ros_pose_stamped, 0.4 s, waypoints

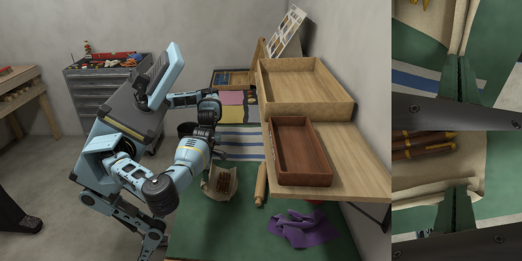R 433 -175 77, -1 0 -100, -1 -100 0, 2. L 433 -6 72, 1 1 -100, -100 3 -1, 2. Base. Camera 566 -1022 833, -16 84 -52, 99 13 -8
right_pose: {position: {x: 0.4333, y: -0.1749, z: 0.0770}, orientation: {x: -1.000, y: 0.006, z: 0.003, w: 0.001}}
right_gripper: {position: 0.0017}
left_pose: {position: {x: 0.4329, y: -0.0064, z: 0.0725}, orientation: {x: -0.695, y: 0.719, z: 0.001, w: 0.007}}
left_gripper: {position: 0.0017}
base: {forward: 0.0000, left: 0.0000, turn_left: 0.000}

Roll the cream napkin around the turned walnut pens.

right_pose: {position: {x: 0.4027, y: -0.1728, z: 0.0455}, orientation: {x: -1.000, y: 0.005, z: 0.005, w: -0.001}}
right_gripper: {position: 0.0000}
left_pose: {position: {x: 0.4053, y: -0.0049, z: 0.0431}, orientation: {x: -0.695, y: 0.719, z: 0.002, w: 0.007}}
left_gripper: {position: 0.0009}
